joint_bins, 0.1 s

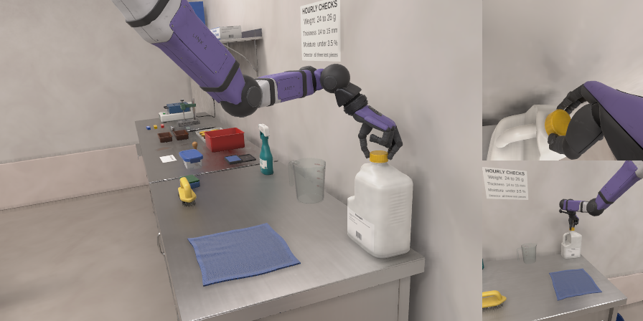R joints -26 38 62 78 -56 -17, 603 100 269, -1 -1 -100, 78 -62 0, 40, tips 15 18 122, 24 72 123, 7 73 123, -8 29 71, -16 30 61. Torso joints 594. Base. Camera -23 -741 579, 26 92 -29, 95 -30 -8

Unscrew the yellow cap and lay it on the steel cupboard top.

131 122 139 115 123 124 68 128 128 128 128 128 128 128 128 128 128 128 127 128 128 128 128 128 128 128
